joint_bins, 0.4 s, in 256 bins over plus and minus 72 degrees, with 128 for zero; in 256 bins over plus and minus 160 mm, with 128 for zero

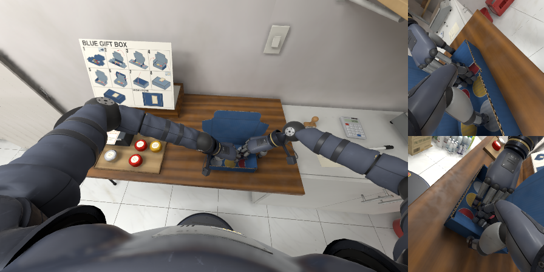R joints 51 50 -81 93 96 -50 -64, 443 -177 896, 0 -4 -100, -4 100 -4, 30, tips 15 28 123, 21 72 125, 4 74 124, -12 71 122, -28 73 109. L joints 69 19 -115 94 45 -25 11, 424 -59 877, 18 0 -98, -7 100 -2, 75, tips 12 -2 124, 20 -92 125, 4 -92 125, -12 -91 122, -28 -95 107. Torso joints 847. Base. Head 7 57. Camera 116 9 1545, 54 6 -84, 11 -99 0

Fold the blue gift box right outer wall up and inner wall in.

127 128 128 127 129 128 126 64 128 130 128 128 126 128 128 126 129 128 127 128 128 126 128 128 128 128 128 128 128 128 203 128 128 128 128 128 128 128 128 128 128 128 128 128 128 128 128 128 128 128 128 128
